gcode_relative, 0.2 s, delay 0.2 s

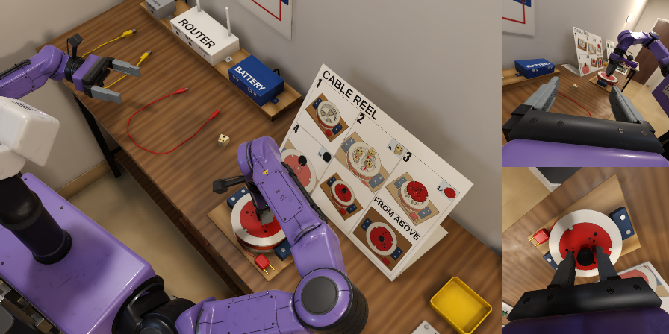R 416 -182 81, 0 0 -100, 55 84 0, 39. L 469 281 172, 31 -95 -7, -94 -31 11, 94. Camera -13 -525 1089, 42 36 -83, 60 -80 -4

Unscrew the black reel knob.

T1 G91 G1 X0.0 Y0.0 Z0.0 A0.0 B0.1 C-23.9 S39.5
